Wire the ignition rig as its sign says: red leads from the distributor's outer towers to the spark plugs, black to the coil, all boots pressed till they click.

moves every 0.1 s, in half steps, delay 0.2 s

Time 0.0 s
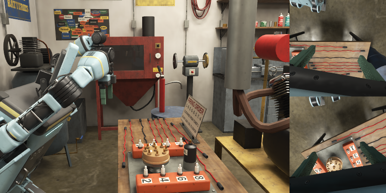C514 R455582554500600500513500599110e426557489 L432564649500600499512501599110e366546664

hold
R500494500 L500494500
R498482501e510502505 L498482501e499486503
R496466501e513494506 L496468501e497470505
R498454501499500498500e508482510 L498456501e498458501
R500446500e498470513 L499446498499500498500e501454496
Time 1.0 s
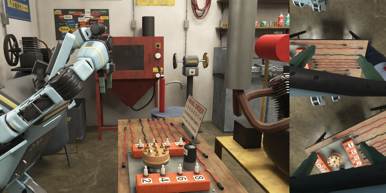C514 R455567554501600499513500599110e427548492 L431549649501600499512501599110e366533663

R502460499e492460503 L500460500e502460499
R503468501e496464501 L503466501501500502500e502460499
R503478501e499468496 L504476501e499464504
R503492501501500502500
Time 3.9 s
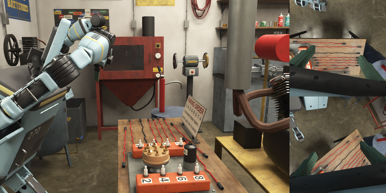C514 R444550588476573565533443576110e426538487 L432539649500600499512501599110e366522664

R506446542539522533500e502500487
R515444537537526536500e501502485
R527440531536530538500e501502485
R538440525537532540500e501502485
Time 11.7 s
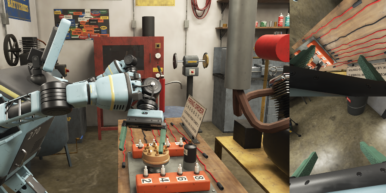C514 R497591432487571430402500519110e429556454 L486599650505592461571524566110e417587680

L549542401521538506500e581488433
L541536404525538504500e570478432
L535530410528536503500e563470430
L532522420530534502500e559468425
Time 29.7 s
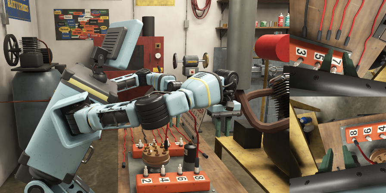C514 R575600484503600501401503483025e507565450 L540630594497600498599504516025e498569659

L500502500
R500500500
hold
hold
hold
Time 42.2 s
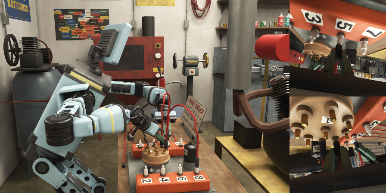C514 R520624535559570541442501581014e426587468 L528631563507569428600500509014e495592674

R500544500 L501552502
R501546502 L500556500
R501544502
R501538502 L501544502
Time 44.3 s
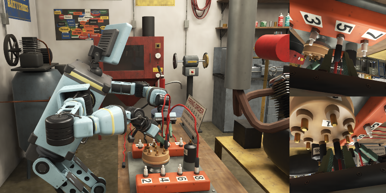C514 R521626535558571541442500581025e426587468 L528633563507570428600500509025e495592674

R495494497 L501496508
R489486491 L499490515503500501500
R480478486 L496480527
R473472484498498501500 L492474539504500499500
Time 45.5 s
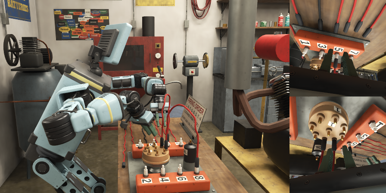C514 R509615532543586528429513569025e428585468 L521630599505588452600500509025e492579698

R481490506467484513500 L474522606535500503500
R482490508469482515500 L474522606535500503500
R484492514469482515500 L474522606535502505500e482476535
R486498522467484515500 L474522604535502505500
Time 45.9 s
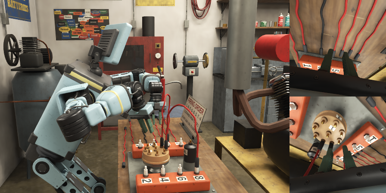C514 R505613534531594511419520555025e442582470 L516635622503597475600499509025e488574708

R491508535467484513500 L474520606535500503500
R493516547469482515500 L472520606533500504500e477478533
R496520558469482515500e610480564 L472514606533500504500
R497522566468484513500e613472580 L472514606535500505500
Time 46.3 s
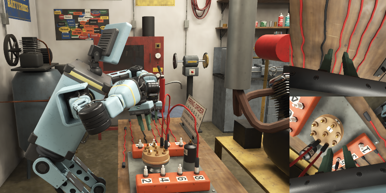C514 R502614541520597491411522539025e461578478 L510639645501600500600499509025e483569716

R498524570468484513500e604460590 L474514606535500503500
R498526568469482515500e590450598 L472516606533500504500
R498524568469482515500e579444610 L471514607533500504500
R498524568470484512500e568446621 L472514604535500503500
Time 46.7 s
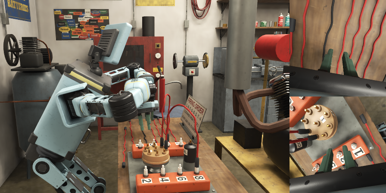C514 R502620556512594469404519522025e485570497 L504642668498597525600500509025e478566723

R500526568471484514500e557454626 L473514602535500503500
R500530568471484514500e545456635 L473514596533500504500
R500540570473484513500e533460643 L475514582531500504500
R503550573474486511500e525478643 L478512566528500503500
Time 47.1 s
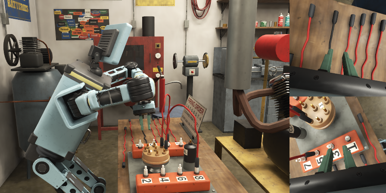C514 R502626571507586450401512506025e498559525 L498645691496587548600500509025e473565729

R503562573478488510500e517500644 L480510547524500502500
R505568570480488509500e514532630 L483508531522500501500
R507566563484490508500e510550606 L487506519520500502500
R505558553487492506500 L489506512515500501500
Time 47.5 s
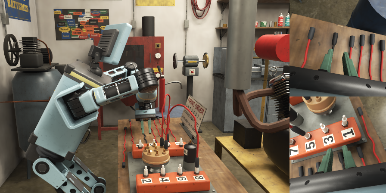C514 R503638587506576435400504495025e502559555 L494648702495577564600500508025e473566729

R505540539493494504500 L492504509511500501500
R501524523496496501500 L494504506
R499510511 L498502501503498501500
R499502503500498500500 L500500500
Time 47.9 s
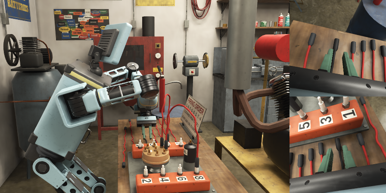C514 R504648596507571430400500491025e503568569 L492649705495571570600499508025e475567727

hold
hold
R502518480 L494518521
R504536463 L490534539
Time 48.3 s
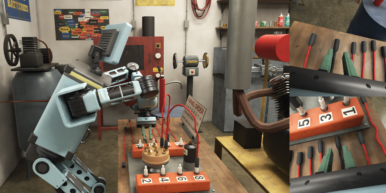C514 R504648596507571430401500490025e503568569 L492649705493571571600500509025e476567727

R505542458 L489540542
R503536465 L492536532
R501528478 L494528521
R501520489 L499520511
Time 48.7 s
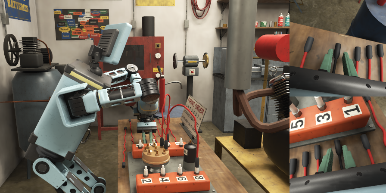C514 R505656588507571430401500490025e505572564 L490656713493571570600500509025e472572732

L499512504
hold
hold
R500502500498500501475 L501504502500500500475
hold
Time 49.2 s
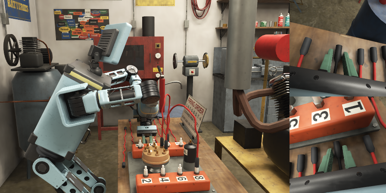C514 R505658587507571430401500490025e505574563 L490658714493570571600500509025e472573733

hold
hold
R500500500 L503500501
R499492503 L504492499
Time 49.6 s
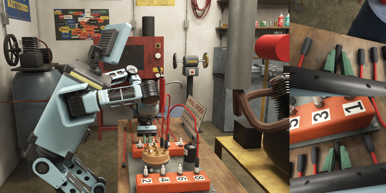C514 R505658587508571430401500490014e505574564 L490658714493570571600501509014e472573733

R497476503503500501500 L505476496497500499500
R495456504506498500500 L510460492493500498500
R492436503511498502500e492444471 L518444490489500499500
R488418502516500503500 L528432489485502499500
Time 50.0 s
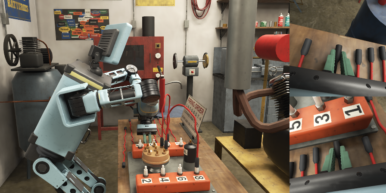C514 R504653587508572431401500489014e505570562 L491654713494572569600500509014e470570734

R485406499520500504500 L539426489478502499500
R482398496525498506500 L545422489474500498500
R481396494525498506500e473436418 L547422490473500496500
R479398494525500506500e466442423 L547422490472500497500e469470515
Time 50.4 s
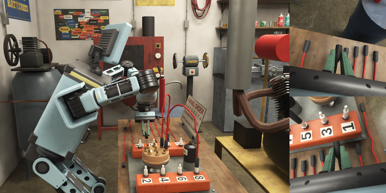C514 R501633587506582444401499488014e501556549 L499638711495582557600500509014e463563739

R480396496527500506500e464450424 L547422490472500497500
R482396496527498506500e462458424 L549420488472500497500
R481404494525498506500e463468434 L545428489474500498500
R484414495523498505500e467478446 L540436493478500497500
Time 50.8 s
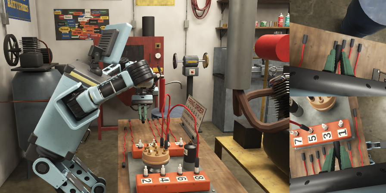C514 R497610586504592462401498486014e493544532 L509621708497592538600500509014e457557741

R489434498516500505500e475484462 L530450494482500498500
R491456499509500503500 L520466496487502500500
R496474499507500502500 L514482497494502500500
L506494500
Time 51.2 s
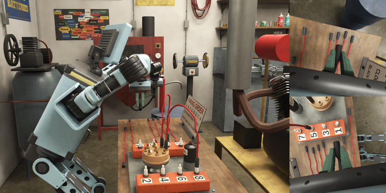C514 R493595586501597474401497485014e487540523 L516609706498597525600500508014e456555740

hold
hold
hold
hold
hold
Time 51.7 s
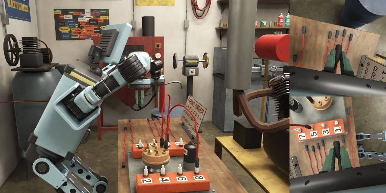C514 R493594586501597476401497485014e487540522 L517609706498597524600500508014e457554740

B500496497
B501489492
B501482487
B501476482
B501471479
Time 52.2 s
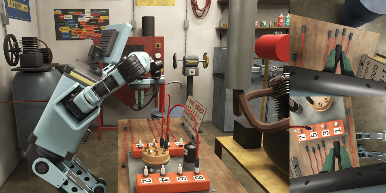C514 R493594582501597476401497487014e486540516 L519609702498597524600500506014e460554735

B502468477
B502468476
B502469477
B501472479
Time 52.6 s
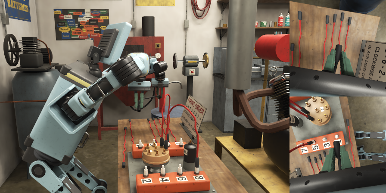C514 R493594563499597476400497493014e481540497 L526609681500597524600500500014e470554717

B501477483
B501483487
B501490493
hold
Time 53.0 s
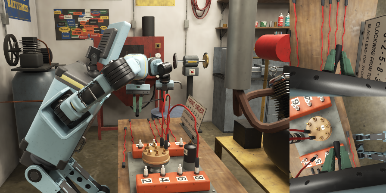C514 R491594545498597476400497499014e476540482 L531608662501597525600500494014e477554702

hold
hold
hold
hold
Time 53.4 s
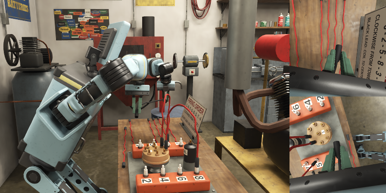C514 R491594544497597476400497500014e476540482 L532609660501597524600500493014e477554702

hold
hold
R499502498504500501500 L504500488496500499500
R498504494511500501500 L511500471490500501500
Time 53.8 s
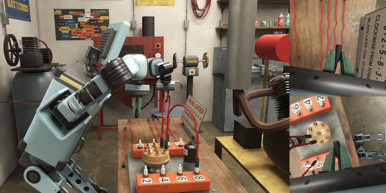C514 R491594543497597476400497500014e475540482 L532609659501597524600500493014e477554702

R498508488519498500500 L522502446480500503500
R498512482528498501500 L529504429473500501500
R497514480534498501500 L536502412466500501500e530508471
R497514478537498502500 L541502402463500502500e535512465
